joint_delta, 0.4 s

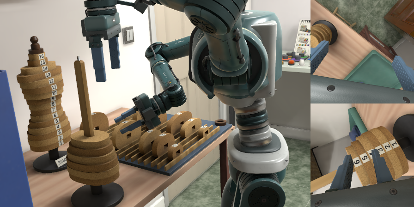R joints 75 29 -118 133 -16 -82 17, 399 -6 204, 84 41 -34, -34 -8 -94, 33. L joints -2 120 32 114 -50 101 -143, 316 327 468, 0 0 -100, 0 100 0, 110. Torso joints 488. Base. Camera 64 1143 654, 18 -94 -31, -98 -16 -8

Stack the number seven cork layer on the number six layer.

R515494574510738452492500 B500500500
